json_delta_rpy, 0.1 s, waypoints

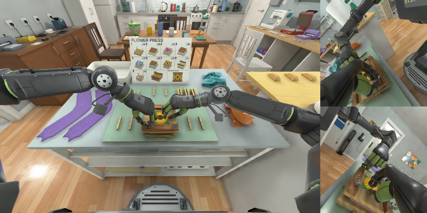R 407 -37 879, 1 50 -87, 2 87 50, 10, tips 15 35 124, 24 61 125, 6 60 125, -10 41 66, -21 40 59. L 362 60 892, 0 1 -100, 6 100 1, 13, tips 15 -33 124, 24 -60 126, 6 -61 126, -10 -41 66, -22 -39 59. Base. Head 0 46. Camera 102 0 1257, 70 0 -72, 0 -100 0

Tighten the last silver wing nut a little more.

{"right": {"position": {"x": -0.4, "y": 0.0, "z": -0.9}, "rotation": {"roll": -0.5, "pitch": 0.0, "yaw": 0.0}, "grip": 0.15, "thumb": {"thumb_x": -0.2, "thumb_y": -2.7, "thumb_z": 0.3}, "index": {"index_x": 0.0, "index_y": -0.8, "index_z": 0.0}, "middle": {"middle_x": 0.0, "middle_y": 0.2, "middle_z": 0.1}, "ring": {"ring_x": 0.0, "ring_y": 0.0, "ring_z": -0.8}, "little": {"little_x": -0.1, "little_y": 0.0, "little_z": -0.5}}, "left": {"position": {"x": -2.4, "y": -3.0, "z": 0.9}, "rotation": {"roll": -0.1, "pitch": 0.1, "yaw": -39.8}, "thumb": {"thumb_x": -0.1, "thumb_y": -0.3, "thumb_z": -0.1}, "index": {"index_x": 0.1, "index_y": 0.6, "index_z": -0.5}, "middle": {"middle_x": 0.0, "middle_y": -0.1, "middle_z": 0.1}, "ring": {"ring_x": 0.0, "ring_y": 0.0, "ring_z": 0.1}, "little": {"little_x": 0.6, "little_y": -0.1, "little_z": -0.8}}, "base": {"forward": 0.4, "left": 0.7, "turn_left": 0.0}, "head": {"pan": 0.7, "tilt": 0.0}}
